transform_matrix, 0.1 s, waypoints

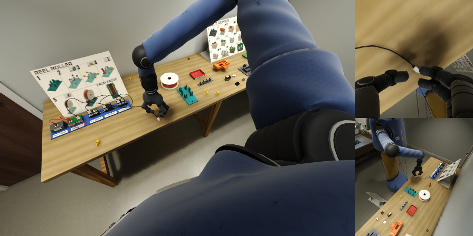R 610 -175 902, -3 1 -100, -70 -72 2, 21, tips 0 -23 158, 15 21 160, -15 20 160. Base. Camera 120 -42 1555, 50 -29 -82, -50 -87 0
matrix: 0.716 -0.698 -0.032 0.610 -0.698 -0.716 0.006 -0.175 -0.027 0.018 -0.999 0.902; gripper: 0.021; thumb: 0.000 -0.023 0.158; index: 0.015 0.021 0.160; middle: -0.015 0.020 0.160
base: 0.000 0.000 0.000

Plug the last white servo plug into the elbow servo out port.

matrix: 0.853 -0.520 -0.042 0.614 -0.520 -0.854 0.000 -0.175 -0.036 0.021 -0.999 0.903; gripper: 0.020; index: 0.015 0.019 0.159; middle: -0.015 0.021 0.160
base: 0.000 0.000 0.001
